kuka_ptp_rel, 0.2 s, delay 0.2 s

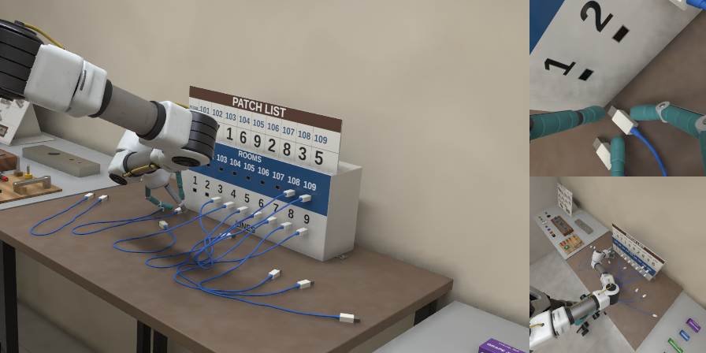R joints 68 13 -108 87 18 -56 -91, 688 129 28, 67 21 -71, -68 -22 -70, 31, tips 0 -22 200, 19 11 200, -19 11 199. Torso joints 454. Base. Camera -512 -1253 646, 72 64 -28, 68 -73 7

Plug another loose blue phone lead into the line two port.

PTP_REL {A1 -0.23, A2 -0.12, A3 -0.06, A4 -0.28, A5 -0.22, A6 0.13, A7 0.11}
GRIP(31.1)
